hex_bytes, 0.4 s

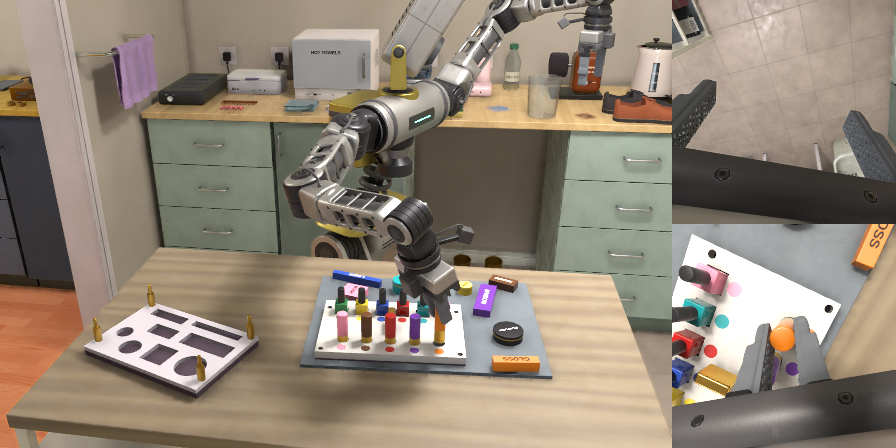R 169 648 1033, 30 94 18, 51 0 -86, 18. L 658 412 1799, 0 100 0, 61 0 79, 110. Base. Camera 738, -1 42 91, 100 2 0

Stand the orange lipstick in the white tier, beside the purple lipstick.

7D67FA841800800800E10800800800800800800000800800800
